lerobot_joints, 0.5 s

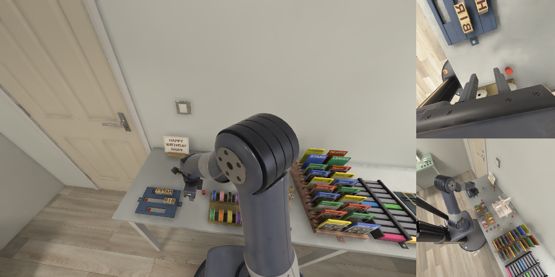R joints -42 31 103 3 44 -48, 345 267 100, 0 5 -100, 100 -3 0, 36. Torso joints 495. Base. Camera 25 163 730, 76 7 -65, 10 -100 0
{"j1.pos": -42.0, "j2.pos": 30.8, "j3.pos": 103.0, "j4.pos": 2.7, "j5.pos": 44.3, "j6.pos": -47.9, "grip.pos": 32, "t1.pos": 494.9, "forward.pos": 0.0, "left.pos": 0.0, "turn_left.pos": 0.0}

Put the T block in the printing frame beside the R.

{"j1.pos": -19.8, "j2.pos": 25.1, "j3.pos": 112.5, "j4.pos": 6.3, "j5.pos": 41.0, "j6.pos": -72.2, "grip.pos": 32, "t1.pos": 494.9, "forward.pos": 0.0, "left.pos": 0.0, "turn_left.pos": 0.0}
